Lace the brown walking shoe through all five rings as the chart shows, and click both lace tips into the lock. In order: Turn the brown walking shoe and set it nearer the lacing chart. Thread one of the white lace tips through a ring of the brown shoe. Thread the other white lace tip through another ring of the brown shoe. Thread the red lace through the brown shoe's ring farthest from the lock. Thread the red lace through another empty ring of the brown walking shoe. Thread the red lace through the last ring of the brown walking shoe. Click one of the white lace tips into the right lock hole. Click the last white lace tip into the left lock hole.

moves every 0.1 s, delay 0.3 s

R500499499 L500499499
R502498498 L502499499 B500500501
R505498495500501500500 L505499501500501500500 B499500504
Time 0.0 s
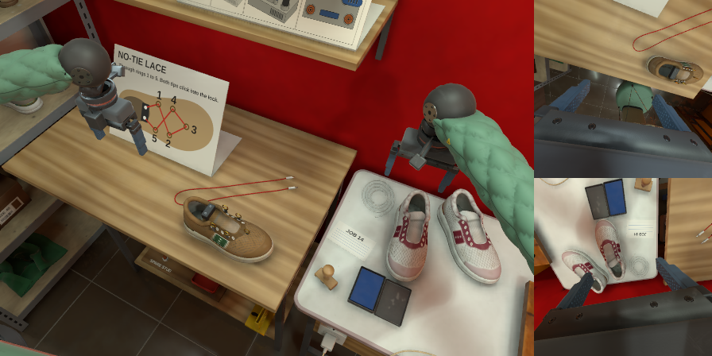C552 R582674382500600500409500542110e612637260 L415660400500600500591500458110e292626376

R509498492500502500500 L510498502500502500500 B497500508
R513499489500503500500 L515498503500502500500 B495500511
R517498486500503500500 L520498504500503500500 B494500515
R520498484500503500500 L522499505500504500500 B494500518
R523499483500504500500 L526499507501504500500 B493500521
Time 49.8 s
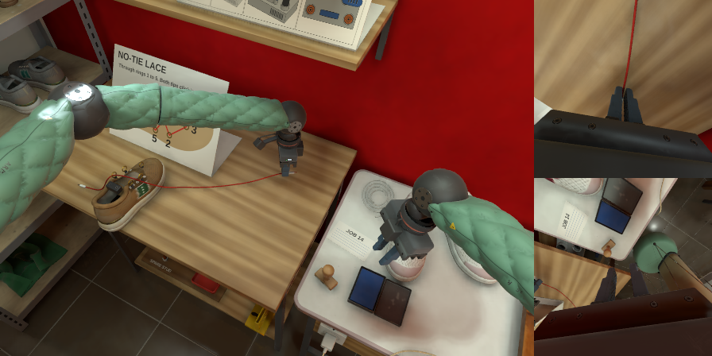C552 R559688342474597495520500402025e618615227 L512725431496600492496508600006e400629394

L442482486494508500500e453493509
L438491485496508500500e447497507
Re500499507 L438489485496508499500e447496505
L438489484495508499500e448497503
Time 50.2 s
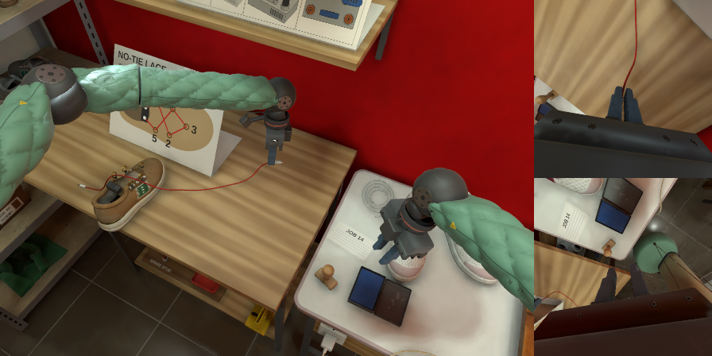C552 R559687342474597495520500402025e618615228 L498710428490598480506521598006e391621396

Re500496506 L438491483495508500500e449498500
L438491483496508500500e448497497
L438492484496508500500e449497495
L438490485496508500500
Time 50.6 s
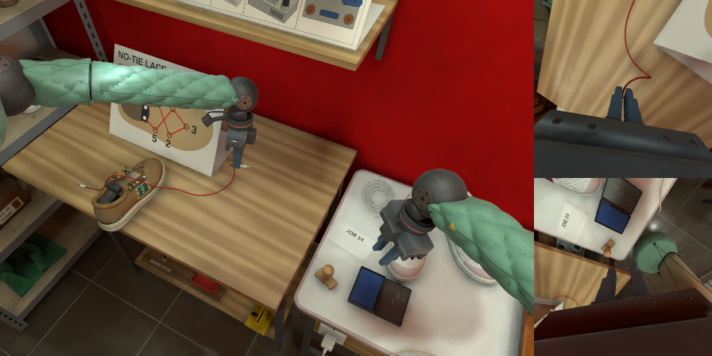C552 R559688342474597495520500402025e618615227 L474707422489596476517526595006e366618399

L438489484495508500500
L437492483495508500500
L438490485496508500500e452498487
Re500503507 L438491486496509500500e456495486
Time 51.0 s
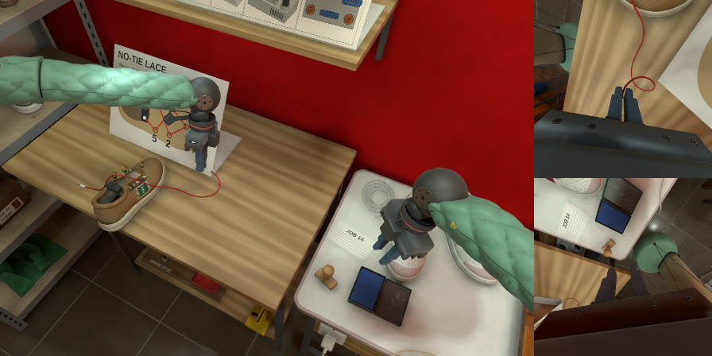C552 R559687342474597495520500402025e618615227 L449703416487595473528530591006e342614396

L439492490496508500500e457496484
L438494500497506500500e456500482
L439495511498503501500e462501483
L441498521e468500484
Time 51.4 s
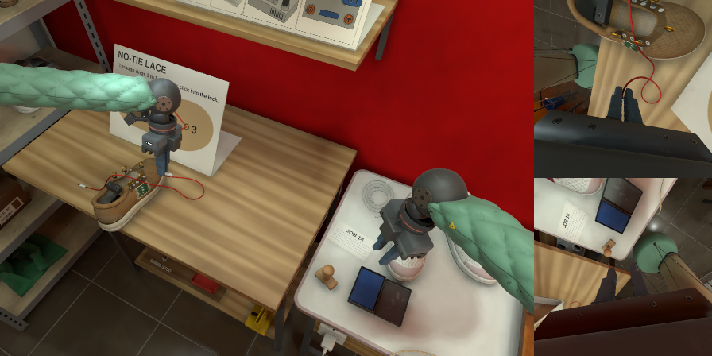C552 R559688342474597495520500402025e618615227 L424700410484594469539535585006e320612391

L444499526e472502485
L445500528e477503487
L446500528e478504487
L445503527e481504488
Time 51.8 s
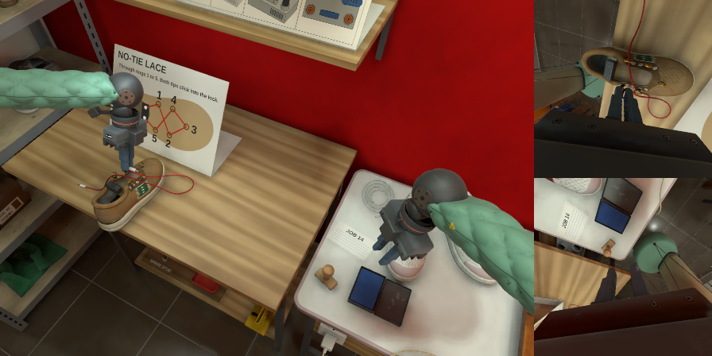C552 R559688342474597495520500402025e618615227 L400698416482593467542537583006e301611382

L443505526e482505488
L444506524e484505489
L444507524e486505490
L444507524e488505491
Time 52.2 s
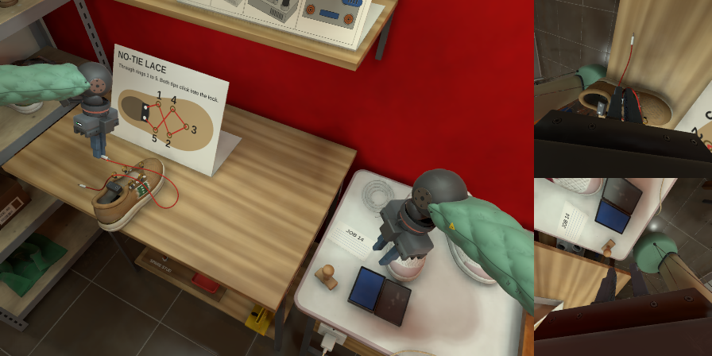C552 R559688342474597495520500402025e618616227 L378699427482593467541538583006e289612375

L443507525e489508492
L443507525e492507494
L445507524e495505496
L445507524e498506499
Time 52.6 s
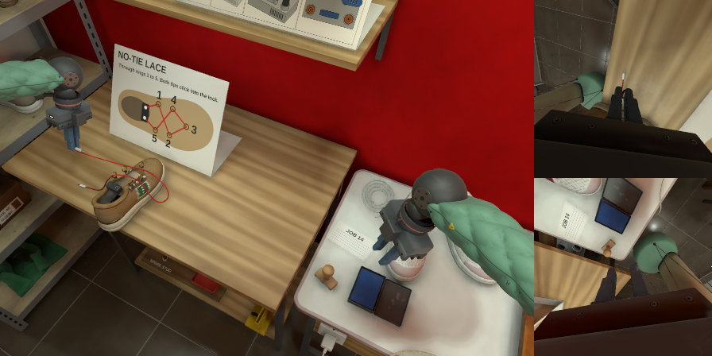C552 R559688342474597495520500402025e618616227 L355703438482593467541537583006e281613369

L444506525e499505499
L445506525e502506502
L448507523e504510504
L462504518e507505506
